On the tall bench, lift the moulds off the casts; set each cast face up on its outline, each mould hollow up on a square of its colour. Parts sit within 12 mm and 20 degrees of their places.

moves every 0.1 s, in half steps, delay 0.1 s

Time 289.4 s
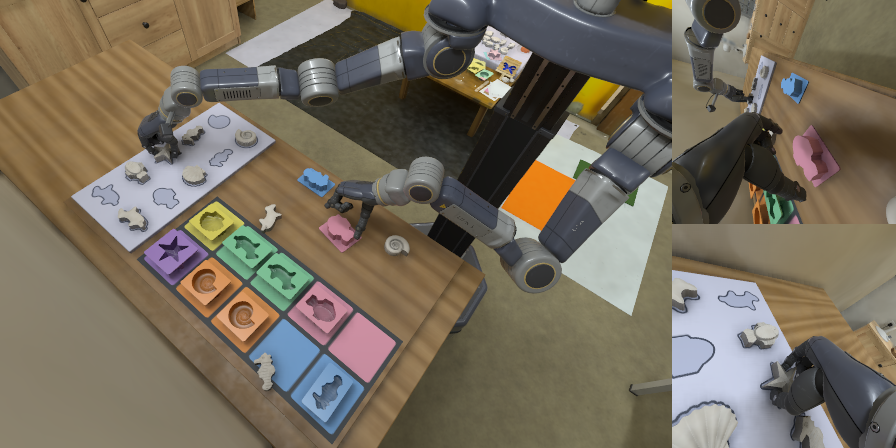C558 R398690417500600500400500506022t515521624i516572626m507544565r490543558l478541552e500644437 L516681363464588470564500423063t515506625i515400625m506456574r490460566l478461559e613668330

Ri500504500m500500506l501498505
Rm499500505r500500503l501498504 L503502500
Rm499499504r500500502l500499502 L503512500500500503500
Rm500500503r500500502l500500502 L501524502
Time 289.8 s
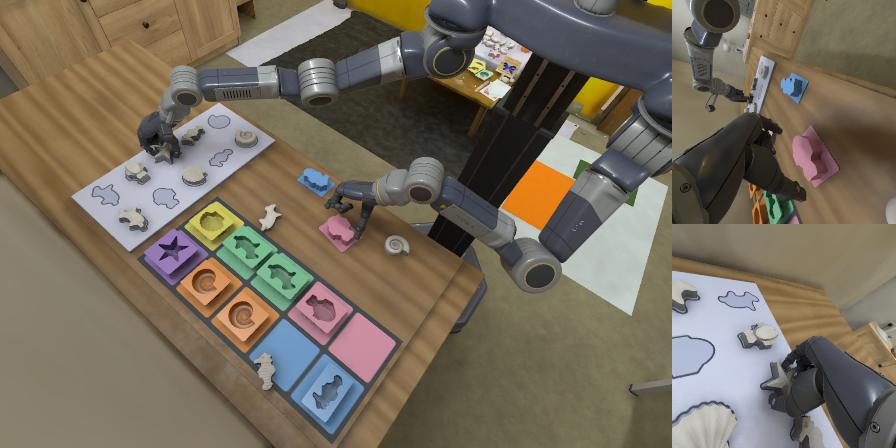C558 R398690417500600500400500506027t515518624i516576626m506543573r490541563l478539557e500644437 L516682363463588470564500423063t515506625i515400625m506456574r490460566l478461559e614669330

L501536502
Rr500500502 L503540500
Rr500499501l500500501 L504530499
Rr500499501 L503520500t500495500i500507500
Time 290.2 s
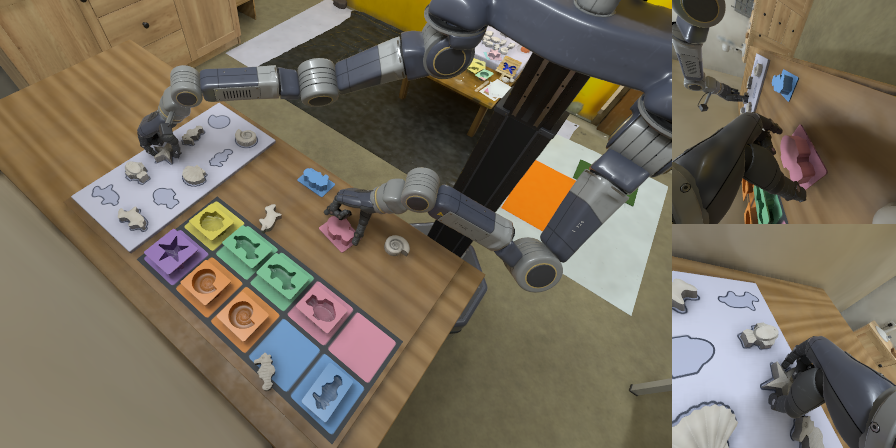C558 R398690417500600500400500506028t515517624i516576626m506544574r490541566l478540559e500644437 L516690363463588470564501423063t515506625i515400625m506456574r490460566l478461559e617672332

L503510500t500489500i500513500
L503504500t500489500i500511500
Lt500490500i500504500
Lt500499500i500504500
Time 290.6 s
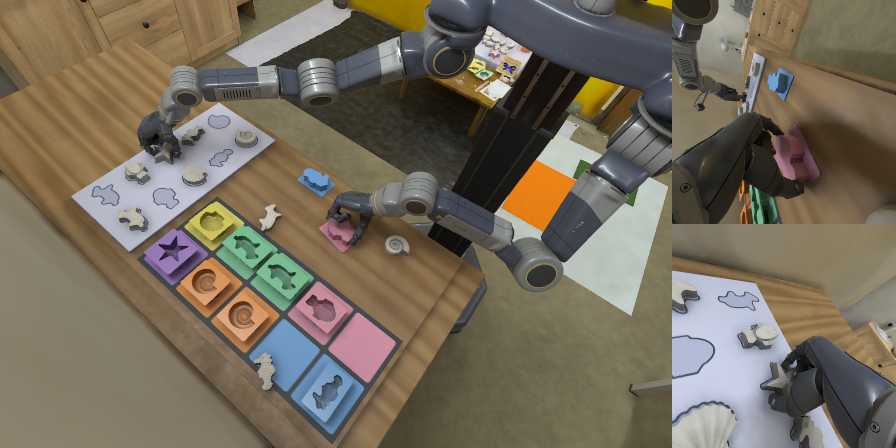C558 R398690417500600500400500506028t515517624i516576626m506544574r490540566l478540559e500644437 L516691363462588469564501423050t515498625i515409625m506456574r490460566l478461559e618672332

Lt500494501i500510501m500500497r500500498l500499498
Lt501488501i501516501r500500497l501500497
Lt501486501m500500497r500500497l501499497
Lt501485500m500500497r500500497l501499497
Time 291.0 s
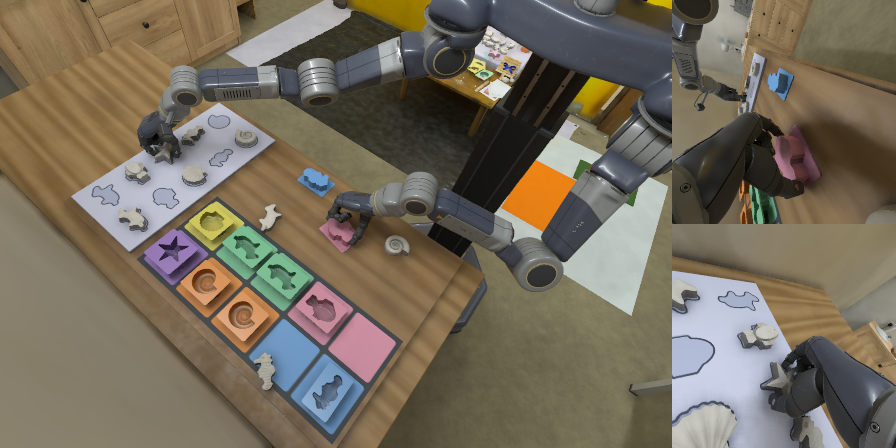C558 R398690417500600500400500506028t515517624i516576626m506544574r490540566l478540559e500644437 L516691363462588470564501423050t515498625i515412626m507456571r490460563l479461557e618672332

Li501514499m500500497r500500497
Lt500485500m500500497r500500497l500500498
L503500500m500500497r500500497l500500498
L502500499
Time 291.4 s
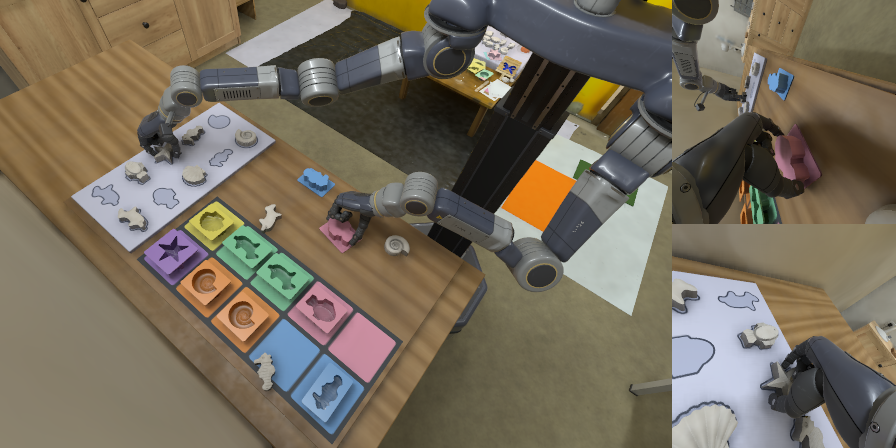C558 R398690417500600500400500506028t515517624i516576626m506544574r490540566l478540559e500644437 L516691363463588470564501423049t515498625i515412625m507456567r490460560l479460554e618672332

Lm500500497r500499497l500499498
hold
hold
R503490500 L503492500m500499498r500499499l500499499
R503480500 L503480500
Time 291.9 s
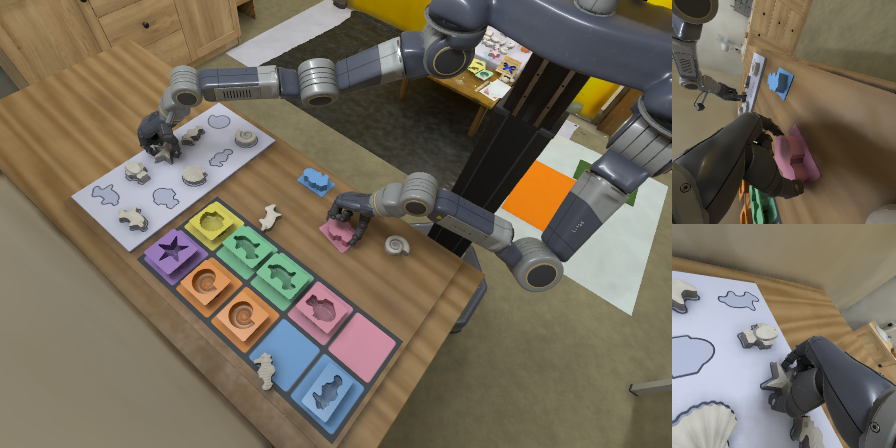C558 R398690417500600500400500506028t515517624i516576626m506544574r490540566l478540559e500644437 L516691363463588470564501423049t515498625i515411625m507456564r490459557l478459552e617672332

R503464500 L503462500
R507452499 L503452500500498500500t501485500r499499499
R518448493497496493500 L504444499504494505500
R530450486495492484500t500496500i500504500 L509444498512488511500
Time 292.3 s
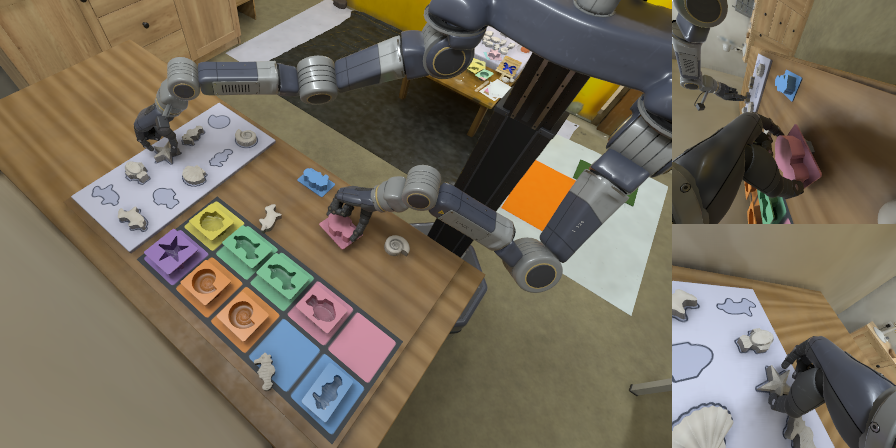C558 R398682417500600499400500505028t515517624i516576626m506544574r490540566l478540559e499641438 L516683363463588469565501424050t515498625i515411625m507455563r490458556l478458551e615670331

R545456476492488478500t500488500i500512500 L511448494517482517500
R562466465490486472500t500481500i500519500 L512452493519478521500
R577476458488486469500e497492500 L512458493520476522500
R586480454488484469500 L513462494520476522500
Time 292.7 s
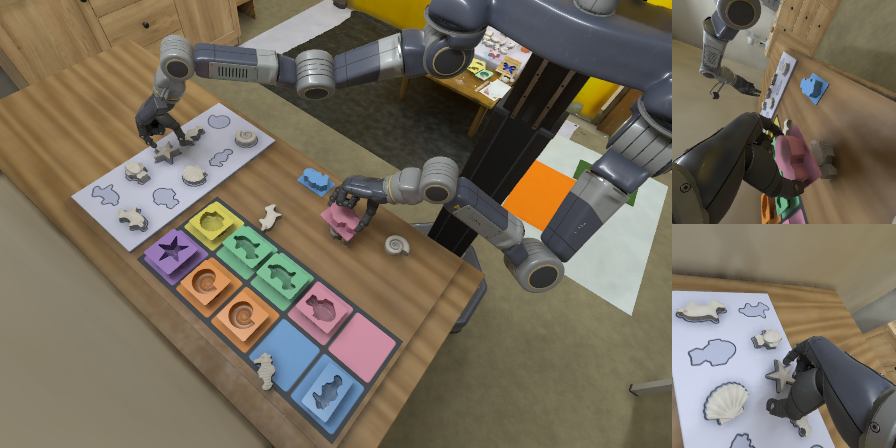C558 R409674410519598494402518496050t515503625i515592626m506544574r490540566l478540559e498639438 L517672362455586475573519435050t515498625i515411625m507455563r490458556l478458551e620674333

R589484454488484469500 L515464493520476522500
R590484453488486469500 L515466493520478522500
R591484450488486469500 L514468492520476522500
R591484450489484468500 L514470492520476522500
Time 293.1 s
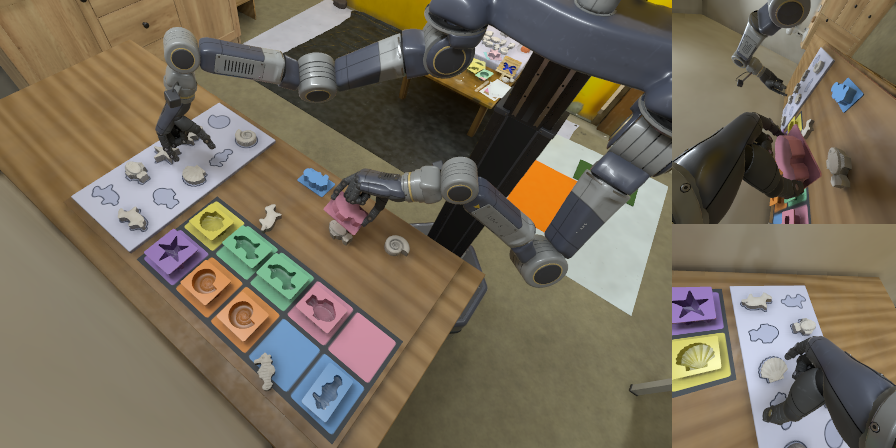C558 R429670400541591489409539483057t515498624i515596626m506544574r490540566l478540559e500643436 L520664360445581479578541453050t515498625i515411625m507455563r490458556l478458551e627680340

R591486450489484468500 L515472493520478522500
R591486450488486469500 L515474493522478521500
R592486449488486469500e506516482 L515476493522476521500
R589484448488486469500e506514482 L513478494520476522500
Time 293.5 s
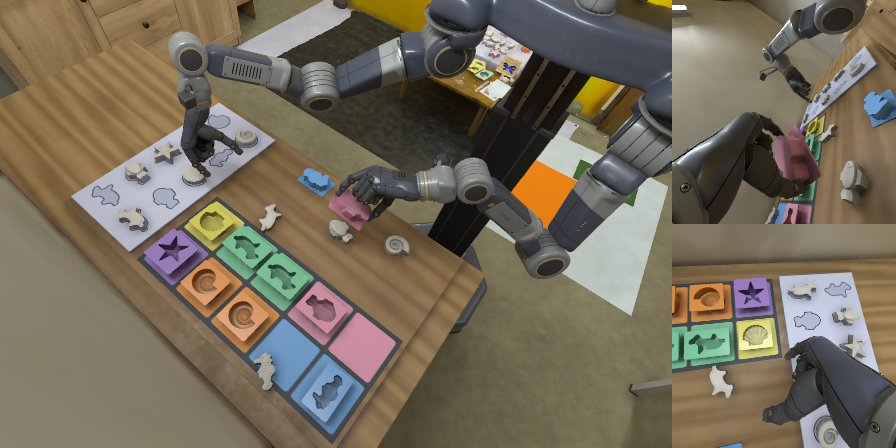C558 R449667389562578487423556469057t515498624i515596626m506544574r490540566l478540559e501646433 L522658359436575482577559476050t515498624i515412625m507455563r490458556l478458551e634684348

R589486448489484468500e503508495 L513480494520476522500
R591486447489484468500e500498516 L515482493520476522500
R591486450488486469500e500496526 L515486493520476522500
R591486450486486467500e501500517 L515488496520476522500
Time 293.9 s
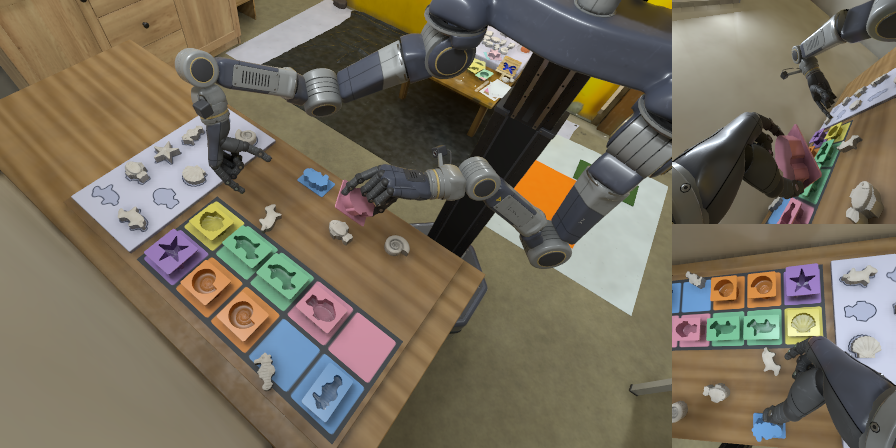C558 R469663378579560490442568456057t515498624i515596626m506544574r490540566l478540559e502647435 L524654357428567481568573500050t515498624i515412625m507455563r490457556l478458551e641686355

R592488449486486467500e504508505 L515490496520476522500
R593488446488486469500e508514494 L512494493520476522500
R593488446489486468500e508514491 L514496492520476522500
R593488446489486468500e505510493 L515498493520476522500
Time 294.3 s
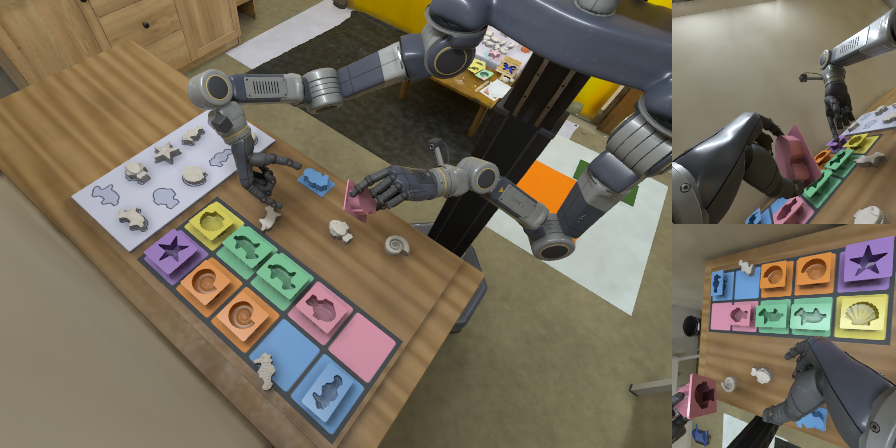C558 R489659367592540495464575444057t515498624i515596626m506544574r490540566l478540559e503650434 L526652356422558477553581523050t515498624i515412625m507455563r490457556l478458551e646687360

R592488449488486469500e503504497 L513500494520476522500
R592488449488486469500e502502496 L513500494523476522500
R585488452488488469500e499500493 L513502494523476522500
R573492457489488470500e500502487 L512504493520476522500
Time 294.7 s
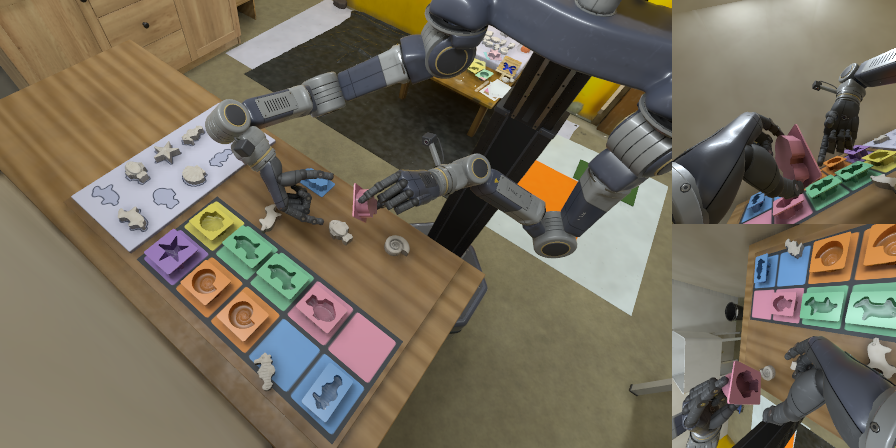C558 R508656357598518504489575435057t515498624i515596626m506544574r490540566l478540559e503650434 L529652354418549471534583544050t515498624i515412625m507455563r490457556l478458551e646687360

R555494466491490473500e504508479 L511504494520476522500
R538496477494492479500e508512478 L512504496522476524500
R521498488496496488500e507510487 L512506496520476522500t502485501i500514500r500499500
Re502504496 L510506497519478521500
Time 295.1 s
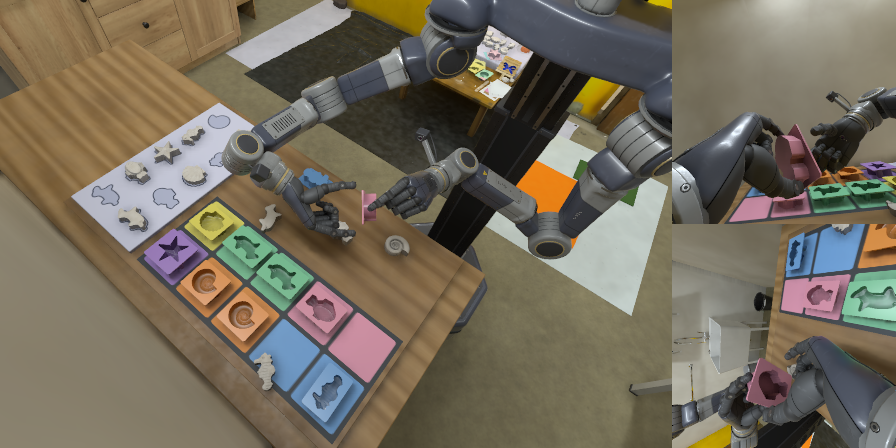C558 R519654350599501511507571430057t515498624i515596626m506544574r490540566l478540559e505652430 L531653352416540463510579561050t515498624i515412625m507455563r490457556l478458551e642687359

L509504498518480519500
L507502499514484514500
L504502499508492507500
hold
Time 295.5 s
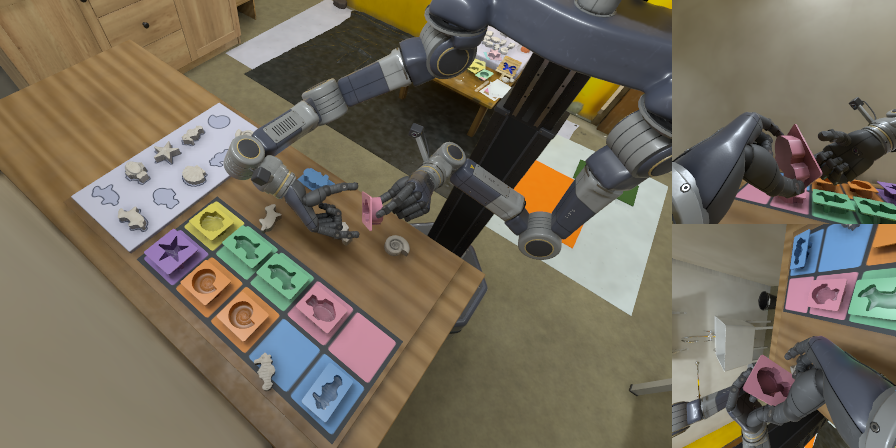C558 R519654350599500511508571430057t515498624i515596626m506544574r490540566l478540559e504652430 L532654352417534456492571570050t516498625i514411625m507455563r490457556l478458551e637686359

hold
L503498500t499486500
R506498501
R514500501
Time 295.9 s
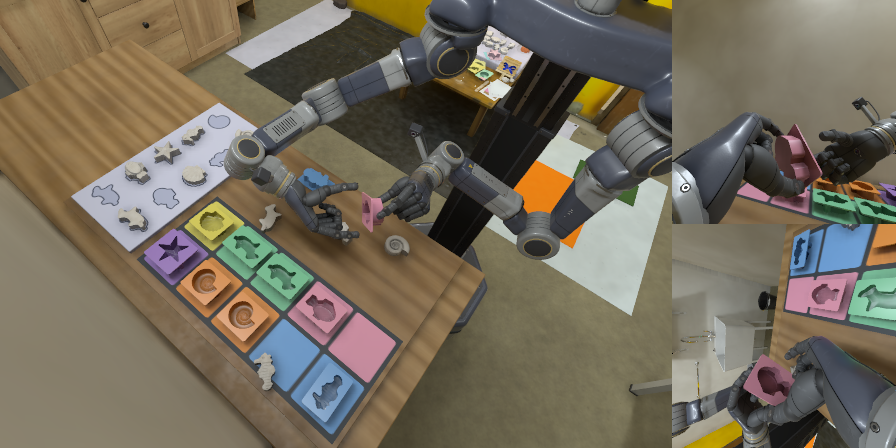C558 R519654350599500511508571430057t515498624i515596626m506544574r490540566l478540559e505652430 L532654352417534456492571570050t515498625i514411625m507455563r490457556l478458551e637686359

R523504502499498498500
R532502502
R537500504
R531498503
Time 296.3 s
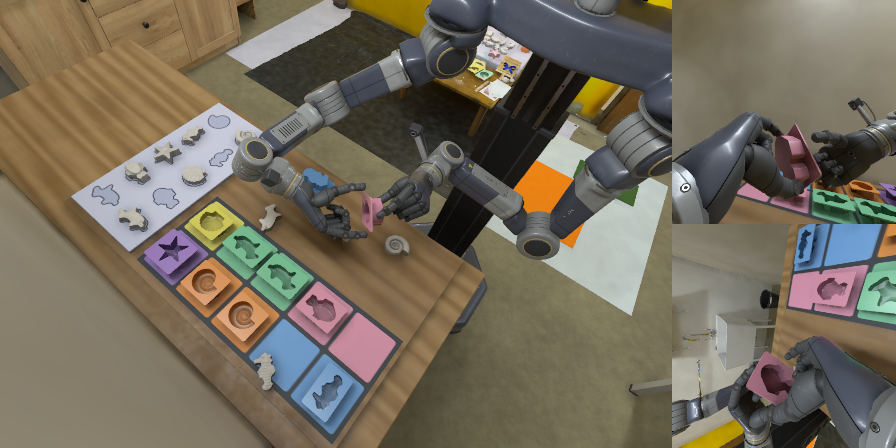C558 R525655351599499512509570429057t515498624i515596626m506544574r490540566l478540559e507656432 L532654352417534456492571570050t515498625i514411625m507455563r490457556l478458551e637686359

R523498502t500504500i500497500
R514500501t500512500i500489500
Rt500512500
Rt500511500i500490500
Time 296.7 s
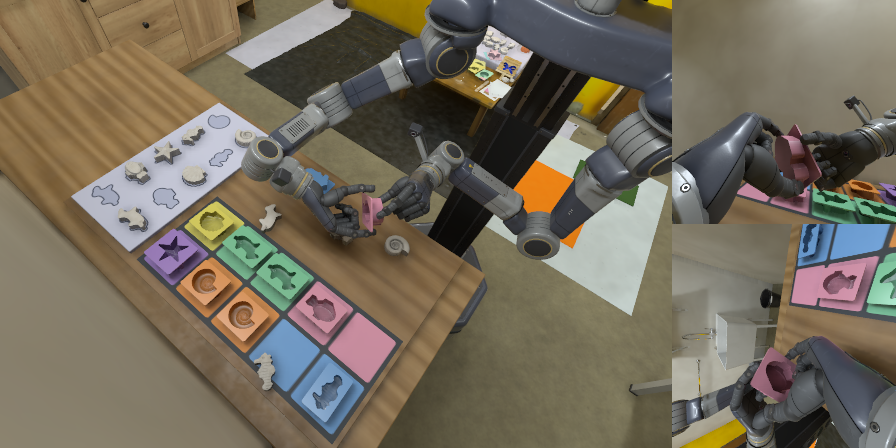C558 R528655351599499512509570429043t515507624i516587626m506544574r490540566l478540559e508657432 L532654352417534457493571570050t515498625i514411625m507455563r490457556l478458551e637686359

Rt500511500i500490500
Rt500499500i500501500
Rt500504500i500497500m500500499r500500499l501500500
Rt500510499i500491499m500500497r500500497l501500498
Rt501514499i501486499
Ri501488499m500500497r500500497l501500497
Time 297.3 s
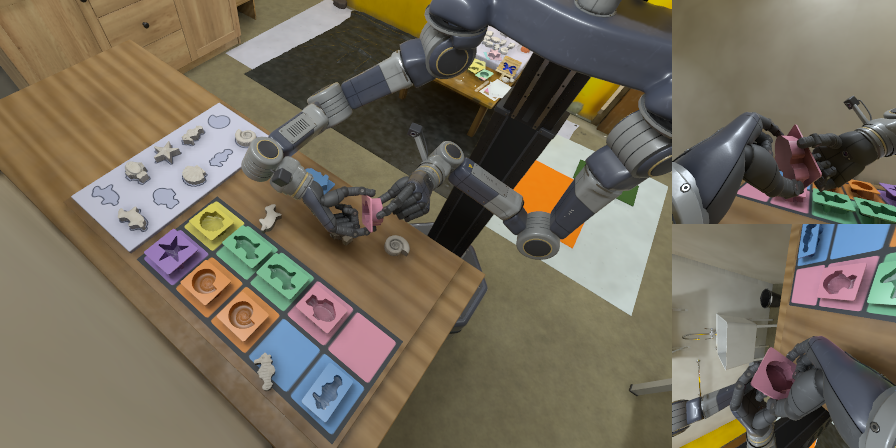C558 R528655351599499512509570429036t515512624i515582625m507544571r490540563l479540557e508657432 L532654352417534456493571570050t515498625i514411625m507455563r490457556l478458551e637686359

Rt501516498i501485498m500500497r500500497
Rm500500497r500500497l500500498 Lt500493500i501507500
R500498500i501486499m500500497r500500497l500500498 L501498502t499500500i499500500
R497498500m500500497r500500497l500500498 L500498500t500501500i500498500
R497498500 L500498500t500502500i500497500
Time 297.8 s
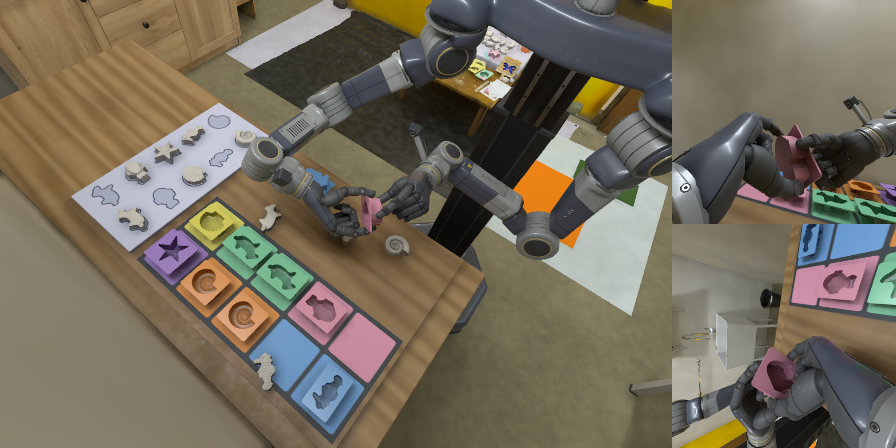C558 R527655351599499512509570429035t515513624i515582625m507544567r490540559l479540554e508657432 L531654352417534456492571570052t514500624i514410625m507455563r490457556l478458551e636686359

R497498500m500500497r500501498l500501498 L500500500t500503500i500497500
R497498500 L498500501t500507500i500492500m500501503r500501502l500501501
R497498500 L501498502t500505500m500500506r500500504l500500503
R497500500m500501498r500501499l500501499 L508496504t500502500m500500506r500501504l500501504
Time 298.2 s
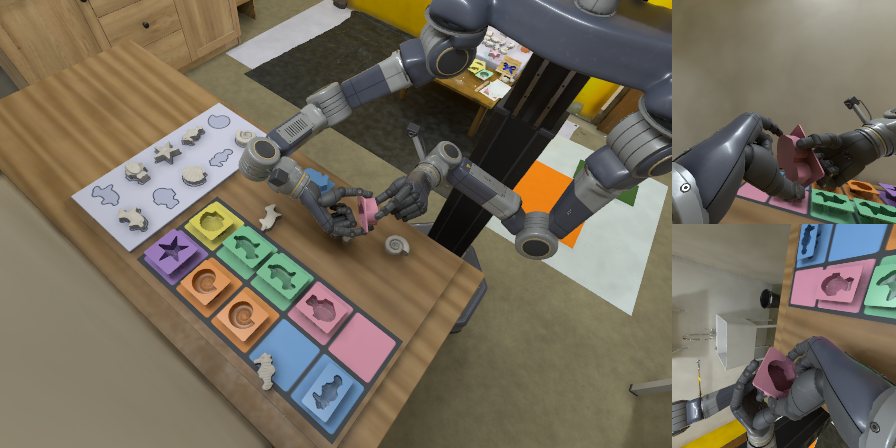C558 R526655351599499512509570429033t515514624i516581625m507544564r490541558l479541552e507656432 L530654352417534456492571570063t515506625i514402625m507456566r490458558l478459552e635686359

R494500499 L520492509m500500506r500503504
R489498499 L530488515m500501505r500503504l501503504
R486498496499500506500r499501499 L540486511m500501504r500501505l501502503
R487500487499500514500 L552486501l501501503
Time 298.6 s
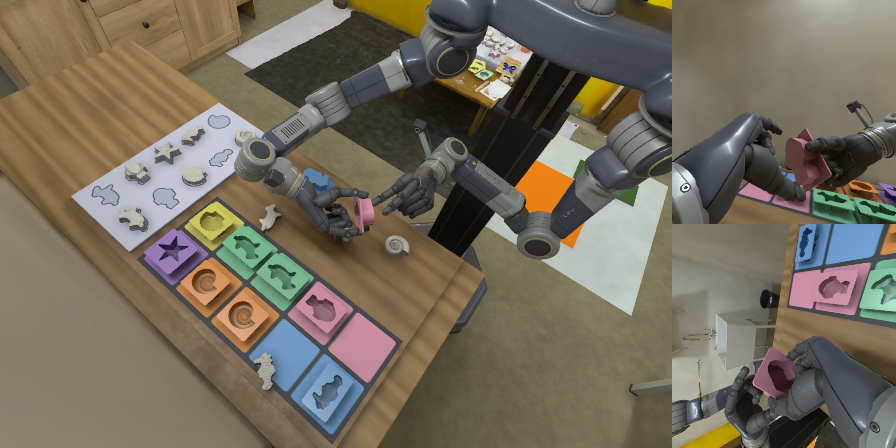C558 R523655350599501512508570429034t515514624i516581625m507545563r490542557l478542552e506655431 L536652354417534457493571570062t514506625i514401625m507457573r490460564l478461557e639687360

R492504478497500525500 L564488484t501498501i501504501
R498506468496500534500 L572492465t501493502i501508502m500500498r500500499l500499500
R504508461496500537500e483468483 L579496449t500498500i500502500m500500501r500500501l500500501
R508510455496500537500 L585498439t500495501i500505501m500500499r500500499l501500500
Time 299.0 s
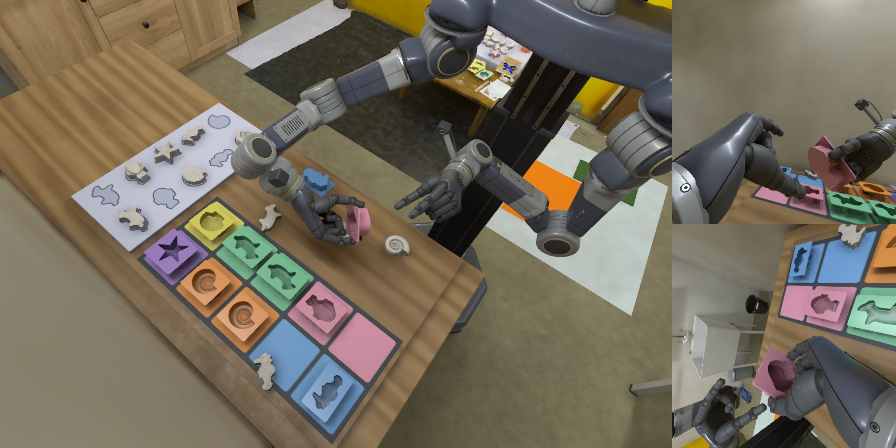C558 R521658344597523512492569428034t515514624i516581625m507545563r490542556l478542551e503649427 L551651347417535457493571570055t515501626i515407627m507457573r490460565l478461559e658687363

R509514451496502537500 L588498434t500491501i500509501m500500497r500500497l501500497
R511514450496502537500 L588498431t500503499i500495499m500500501r500500501l500500501
R509514451496500537500 L588498431t500506498i500492498r500500502
R509514451495500538500 L587500432r500500502l500500502
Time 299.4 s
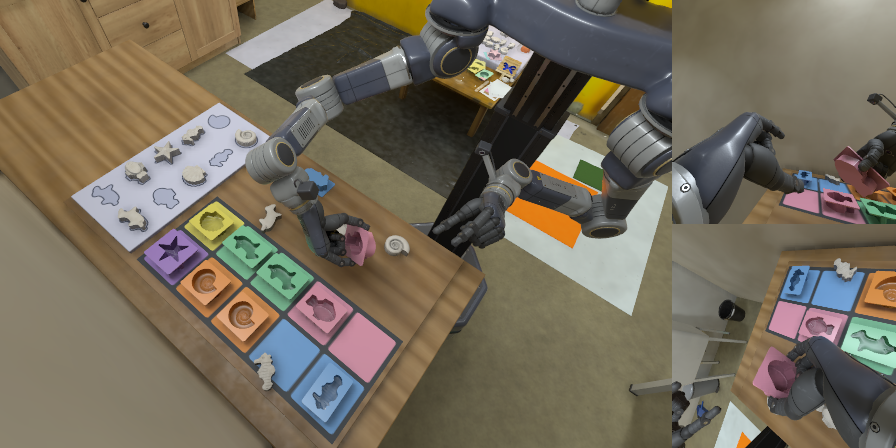C558 R523662333587549510474562426034t515514624i516581625m507545563r490542556l478542551e501644421 L570650332417535457493571570056t515501625i515404626m507457574r490460566l478461559e684678374

R512516452495502538500 L588500431
R512514452496502537500 L588500431i500499500
R511514453496500537500e495470465 L583500438
R512516452495500538500 L573500444
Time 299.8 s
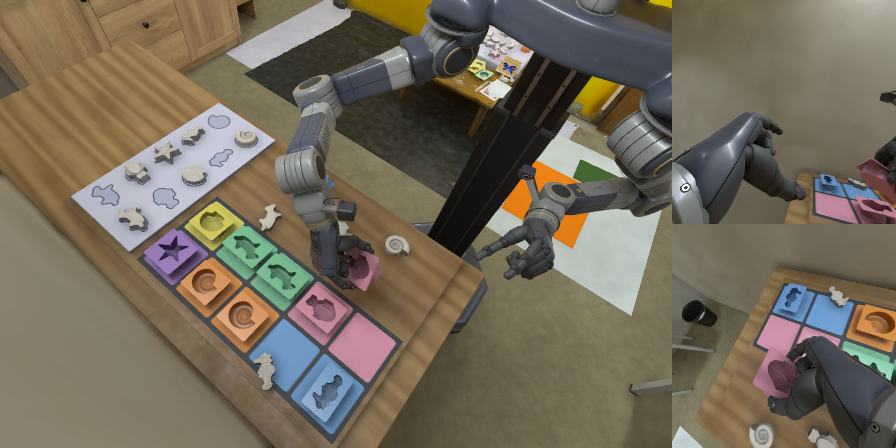C558 R524666322570571508458550424034t515514624i516581625m507545563r490542556l478542551e500638414 L588650317417535457493571570060t515504624i515401625m507457574r490460566l478461559e703663380

R512516452495502538500 L560500454
R512516452496502537500 L545500466
R511516453496500537500 L528498480
R511518453496500537500
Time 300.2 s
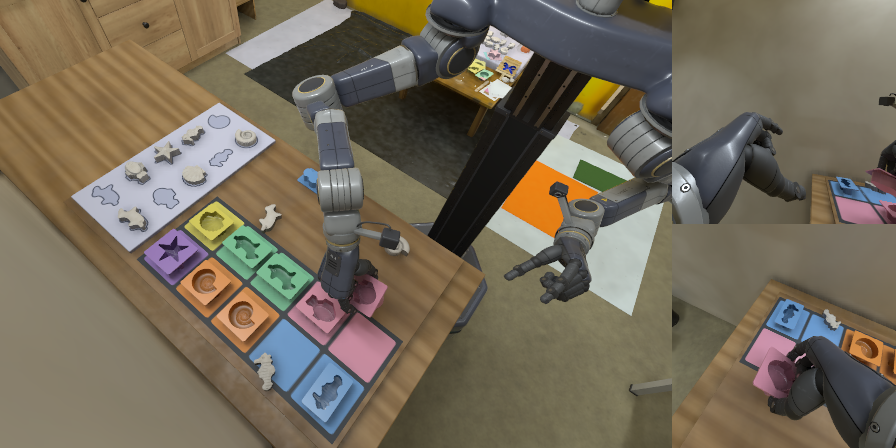C558 R525671311547588506446534423034t515514624i516581625m507545563r490542556l478542551e501633404 L598650309417534457493571570060t515504624i515402625m507457574r490460566l478461559e710655381

R511516453495500538500
R514516453495500538500 L501500502
R512520457496502537500e521478450
R511528460496502537500e524482453
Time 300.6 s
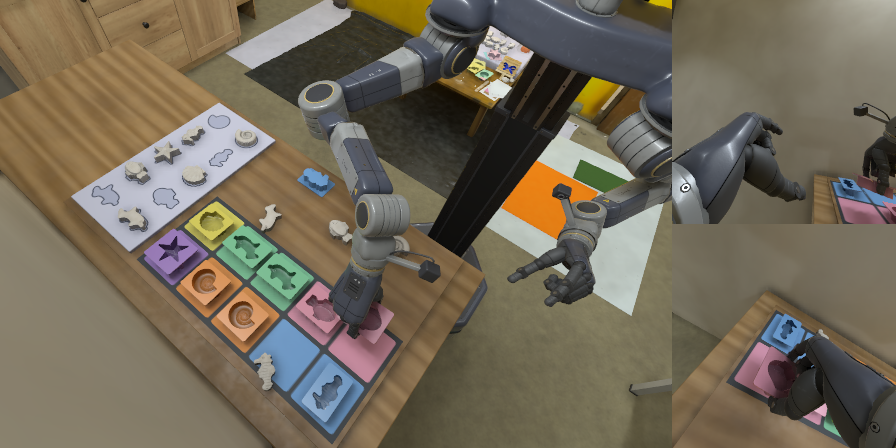C558 R527676300521598503439516422034t515514624i516581625m507545563r490542556l478542551e505629393 L598650309417534457492571570060t515504624i515402625m507457574r490460566l478461559e710655381

R510534468494500533500
R508540478494500528500
R504544489497500518500
R500542497499500508500
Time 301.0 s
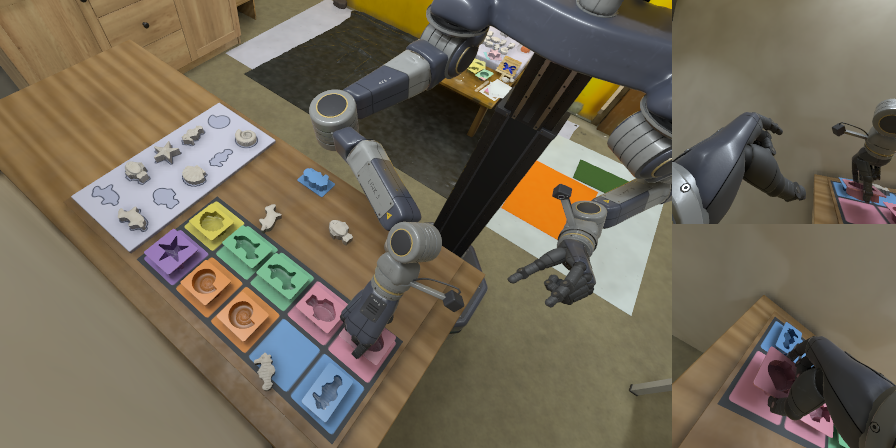C558 R528684294501600500437500422034t515514624i516581625m507545563r490542556l478542551e510630387 L598650309417534457492571570060t515504624i515402625m507457574r490460566l478461559e710655381

R500538503
R500530503
R501520502e501504502
R500512503
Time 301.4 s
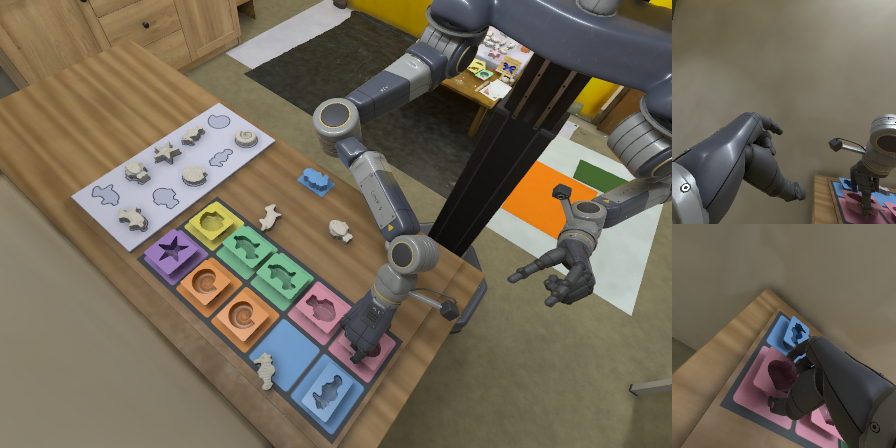C558 R528691294500600500437500422034t515514624i516581625m507545563r490542556l478542551e511633387 L598650309417534457492571570060t515504624i515402625m507457574r490460566l478461559e710655381

R500506503
hold
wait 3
R500498503 L498498504
R498498504
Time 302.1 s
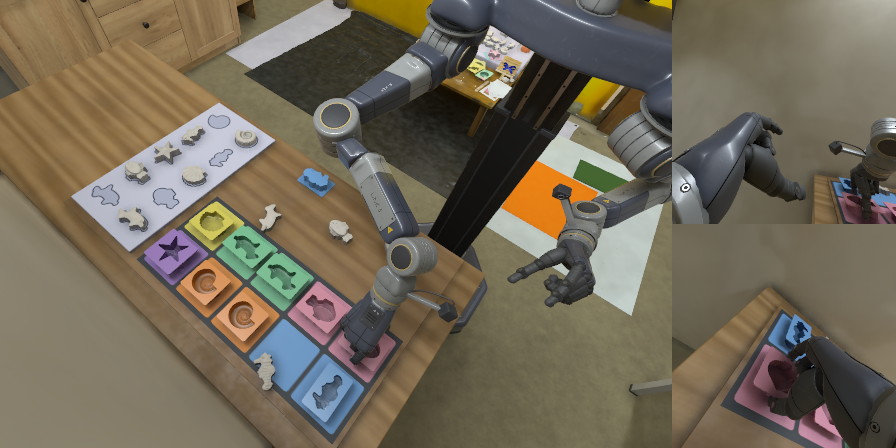C558 R527692294500600500437500422034t515514624i516581625m507545563r490542556l478542551e511633387 L598650309417534457492571570060t515504624i515402625m507457574r490460566l478461559e710655381

L499500506
L501500504
hold
hold
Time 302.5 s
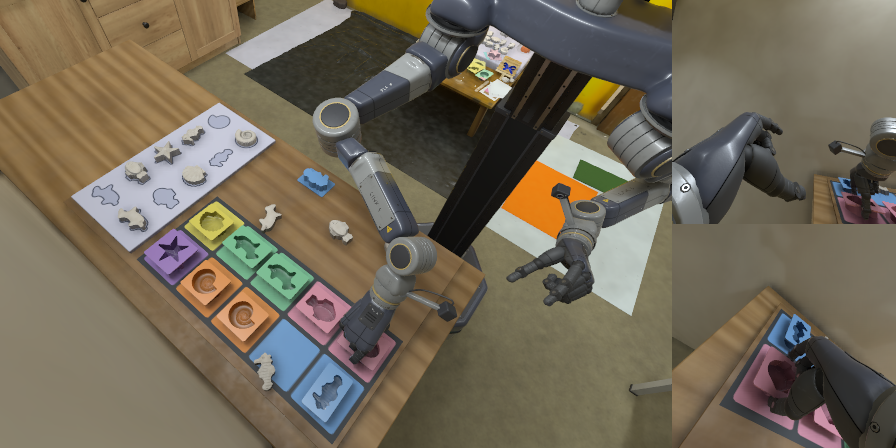C558 R527692294500600500437500422034t515514624i516581625m507545563r490542556l478542551e511633387 L598650309417534457492571570060t515504624i515402625m507457574r490460566l478461559e710655381

R500502503t500506500i500493500
R500506503t499500500i500499500
Rt500499500i500501500
Rt500498500i500503500
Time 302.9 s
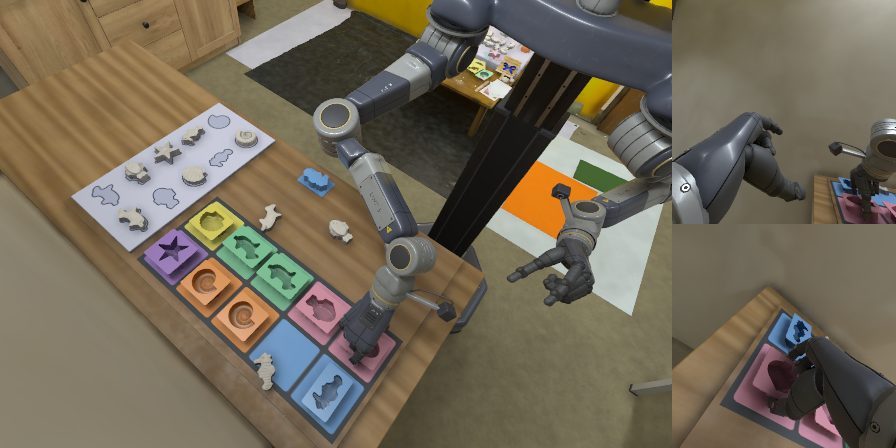C558 R527693294500600500437500422036t515512624i515582625m507545563r490542556l478542551e511633387 L598650309417534457492571570060t515504624i515402625m507457574r490460566l478461559e710655381

Rt500497500i500504500
Rt500492500i500508500m500499503r500499502l500499501
Rt500486500i500512500m500499507l500498504
Rt500489500i500509500m500498507r500499506l500499503
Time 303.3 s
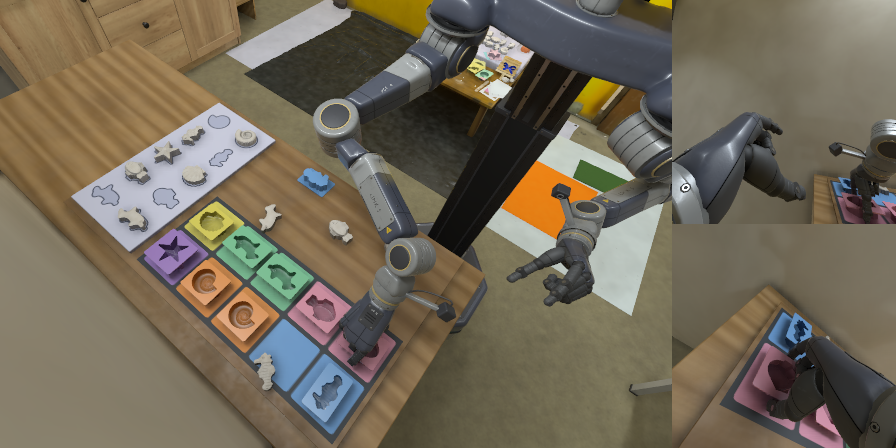C558 R527693294500600500437500422049t515504624i515592625m507544566r490541558l478540553e511634387 L598650309417534457492571570060t515504624i515402625m507457574r490460566l478461559e710655381

Rm500500506r500499504l501498503
Rm500500505l501499504
Rr500500502l501499504
R501490502r500500502l500501503
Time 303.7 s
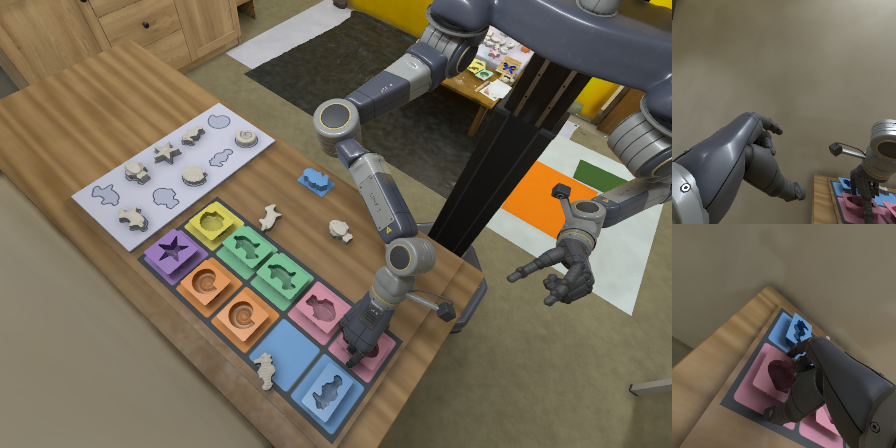C558 R527693294500600500437500422056t515498624i515596625m507543573r490540562l479539558e511634387 L598650309417534457492571570060t515504624i515402625m507457574r490460566l478461559e710655381

R501480502r500500502l500500502
R500466503r500500502
R497456503500502500500m500500501r500500502
R484454500499508498500
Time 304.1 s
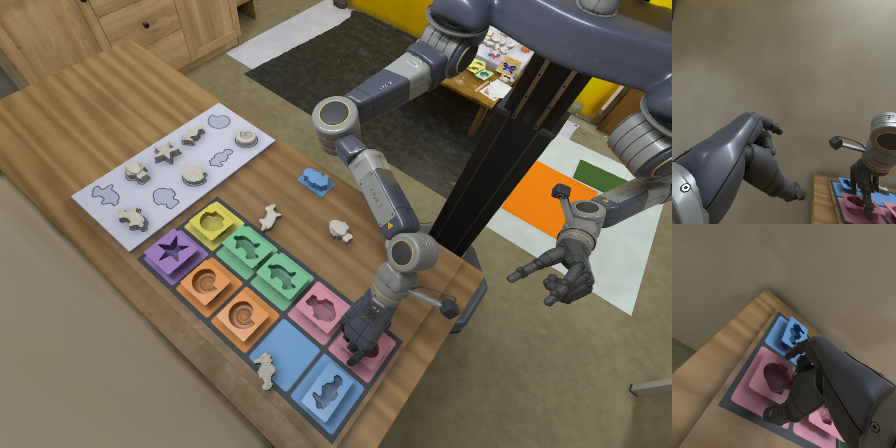C558 R527687294500600500437500422057t515498624i515596625m507543574r490540565l478539560e510631387 L598650309417534457492571570060t515504624i515402625m507457574r490460566l478461559e710655381

R468460495495516497500t500506500i499496500e494480499
R444472488491524495500t500514500i499488500e494486502
R427484482489530493500t500513500i500488500e498496501
R410494478489532493500t500511500i500489500e503502497
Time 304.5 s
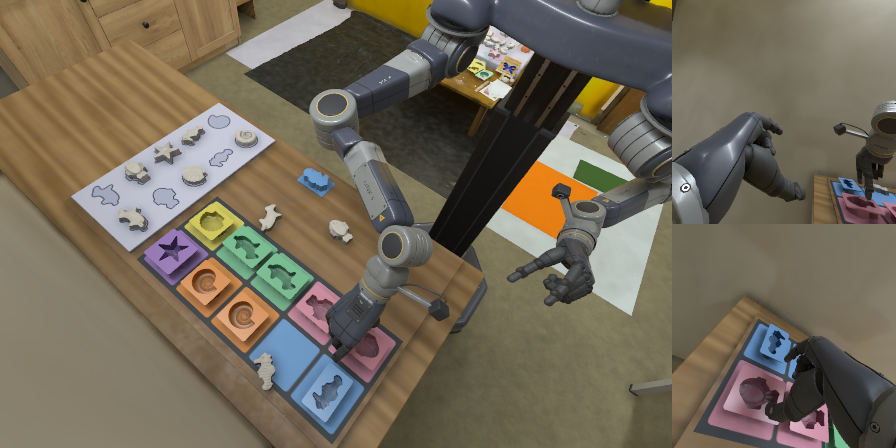C558 R516680291503600494425498434040t515509624i515585625m507543575r490540566l478539560e509628387 L598650309417534457492571570060t515504624i515402625m507457574r490460566l478461559e710655381

R400502475489534493500t500503500i500498500e508504491
R396506476489534493500t501508500i501493500m500500498r500500499l501501498e511502486
R396506476488532494500t500499500i500499500m499500500r500500501l501500500e515500480
R406502479488532494500t500504500i500493500m500500499r500500499l501500499e520494474
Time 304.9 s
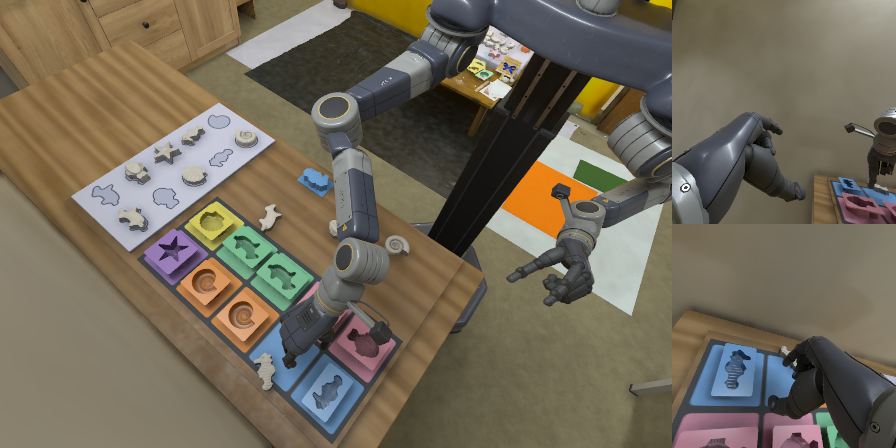C558 R493682285506599485411499455030t515516624i515579626m506543573r490540565l479539559e511629384 L598650309417534456492571570060t515504624i515402625m507457574r490460566l478461559e710655381

R421502482488532494500t500499500i500499500m500500501r500500501l500500501
R442502485489528496500t500505500i500494500m500500499r500500499l500501500
R460502491492522496500t500499500i500502500m500500501r500500501l500500501
R479498496t500499500i500502500
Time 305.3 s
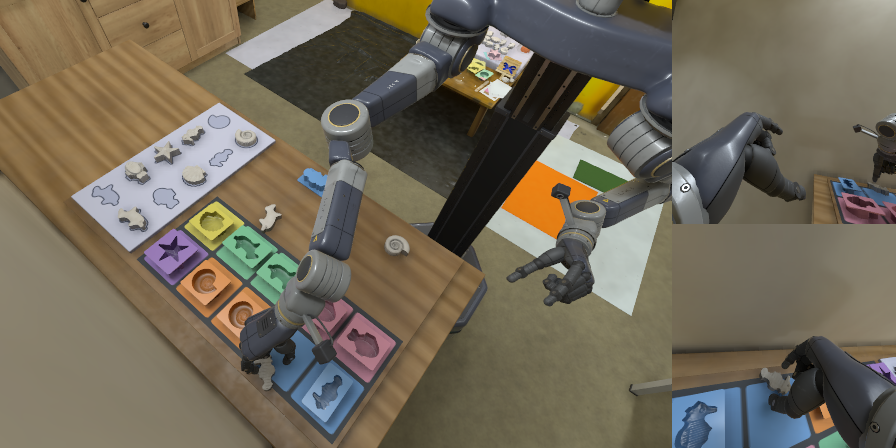C558 R480682281507597477403501474027t515518624i515575626m506543574r490540566l479539559e516627378 L598650309417534456492571570060t515504624i515402625m507457574r490460566l478461559e710655381

hold
R501498502498500501500
hold
hold
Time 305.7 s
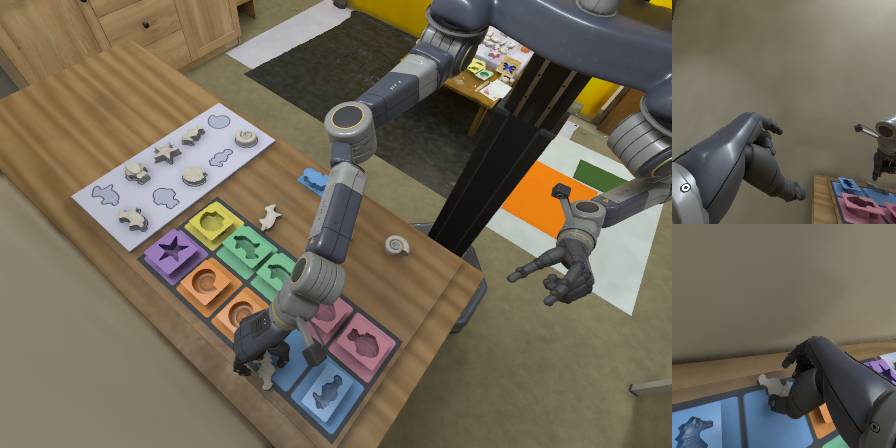C558 R479682281506597476403500476030t515516624i515578626m506543575r490540566l479539560e517627378 L598650309417534457492571570060t515504624i515402625m507457574r490460566l478461559e710655381

R501512502500496500500
R501524502500494500500
R501534502500496500500
R501538502
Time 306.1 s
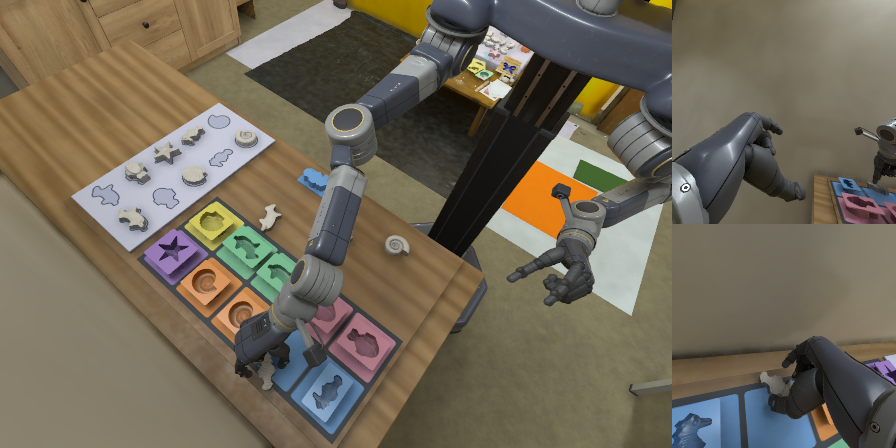C558 R479687281507597476404500473030t515516624i515578626m506543575r490540566l479539560e518630378 L598650309417534457492571570060t515504624i515402625m507457574r490460566l478461559e710655381

R501534504
R500522503t500504500i500495500
R500510503t500512500i500488500
R503504503t500512500i500487500
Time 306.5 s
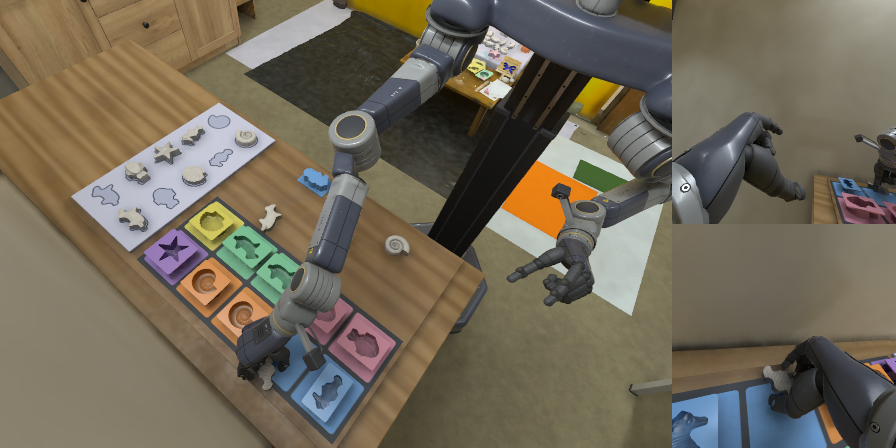C558 R479693281507597476404500473023t515520624i515573626m506543575r490540566l479539560e519632377 L598650309417534457492571570060t515504624i515402625m507457574r490460566l478461559e710655381

Rt500511500i500494500
Rt500499500i500498499
Rt500503499i501493498m500500498r500500498l500500499
Rt500504498i501490497m500500497r500500497l501500497
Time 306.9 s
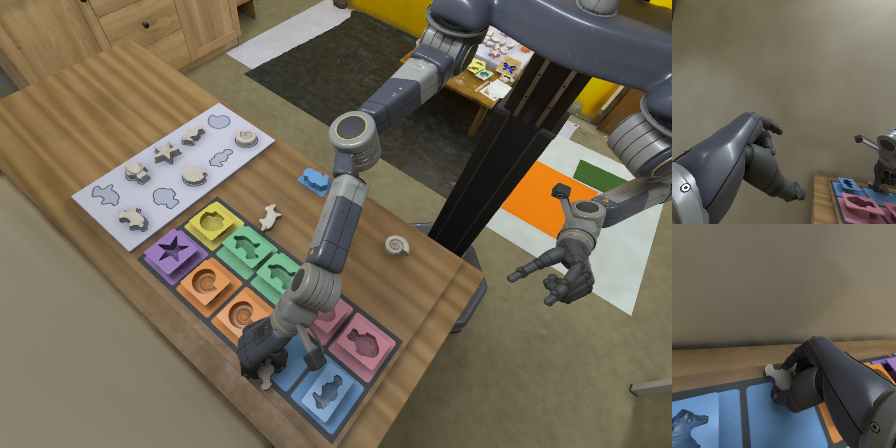C558 R479693281507597476404500473016t515524625i515567625m506543574r490540566l479539560e519632377 L598650309417534457492571570060t515504624i515402625m507457574r490460566l478461559e710655381

Rt501507498i501492498m500500497r500500497
R501498502i501493499m500500497r500500497l501500497
Rt501508498m500500497r500500497l500500497
Rm500500497r500500497
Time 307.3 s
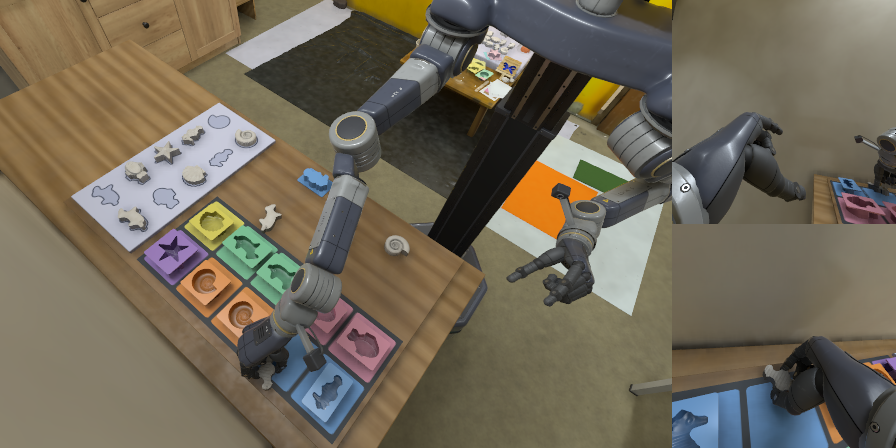C558 R479693281507597476404500473015t515525624i515566625m506544570r490540562l479539556e519632377 L598650309417534457492571570060t515504624i515402625m507457574r490460566l478461559e710655381

R500496503t500507499m500500497r500500497l500501498
R500490503
R501480504m500500497r500501498l500501498
R501464504
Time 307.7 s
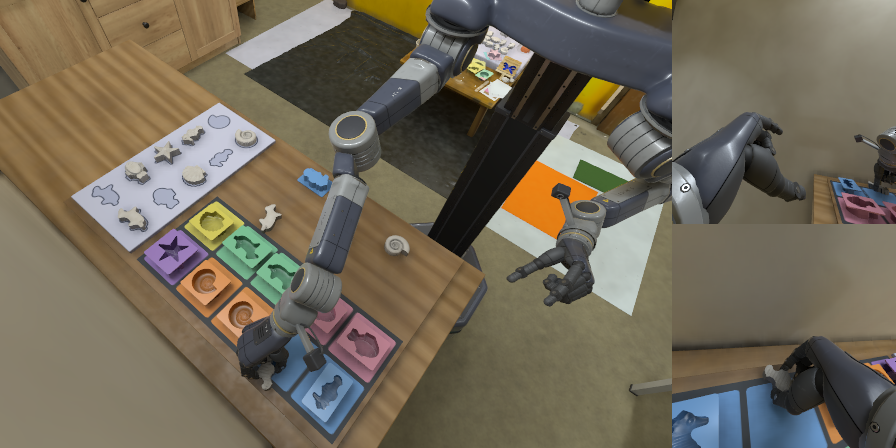C558 R479691281507597476404500473015t515525624i515566626m507544567r490540559l479540553e519632377 L598650309417534457492571570060t515504624i515402625m507457574r490460566l478461559e710655381

R503450503500498500500
R505448506500490500500m500501499r500502499l500501499
R511454514500480500500e465484530
R516466520500472500500
